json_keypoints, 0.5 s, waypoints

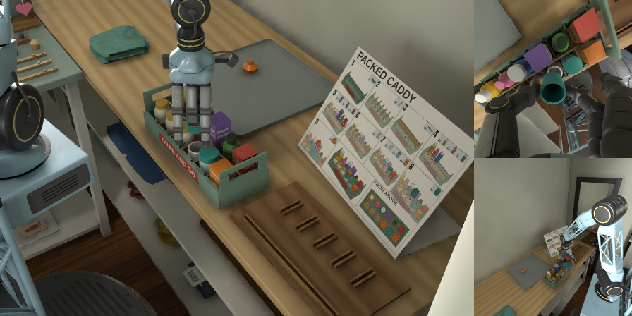R 452 -133 972, -1 -1 -100, -71 -70 1, 40, tips 0 -33 175, 30 95 177, 0 30 177, -30 94 176. Base. Camera -224 -967 1778, 52 53 -67, 72 -70 0
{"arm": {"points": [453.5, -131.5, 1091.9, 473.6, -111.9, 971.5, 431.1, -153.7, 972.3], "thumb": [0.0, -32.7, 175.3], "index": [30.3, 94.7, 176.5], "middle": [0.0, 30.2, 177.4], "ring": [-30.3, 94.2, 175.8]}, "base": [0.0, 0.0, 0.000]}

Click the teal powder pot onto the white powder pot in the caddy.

{"arm": {"points": [450.0, -133.4, 1073.6, 465.6, -119.8, 953.3, 433.3, -151.4, 954.0], "thumb": [0.0, -8.3, 166.8], "index": [30.3, 94.3, 176.7], "middle": [0.0, -6.4, 162.6]}, "base": [0.3, 0.0, 0.000]}
